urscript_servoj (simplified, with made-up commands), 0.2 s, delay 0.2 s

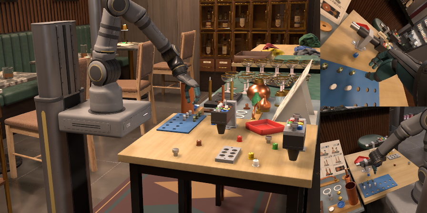R joints 9 7 55 134 -63 47 117, 364 166 94, 1 0 -100, 91 -42 1, 20, tips 13 23 105, 20 55 105, 5 56 106. Torso joints 519. Base. Camera 857 -1341 488, -38 89 -25, 92 38 -3
servoj([0.1626, 0.1277, 0.9601, 2.3471, -1.1001, 0.8197, 2.0500])
rq_move(191)
set_thumb([0.013, 0.023, 0.105])
set_index([0.020, 0.055, 0.105])
set_middle([0.005, 0.056, 0.106])
set_torso([0.519])
set_base([0.000, 0.000, 0.0000])

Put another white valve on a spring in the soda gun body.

servoj([0.0005, 0.3442, 0.9658, 2.4074, -1.3141, 0.9534, 2.4079])
set_index([0.020, 0.056, 0.105])
set_base([0.000, 0.000, 0.0001])
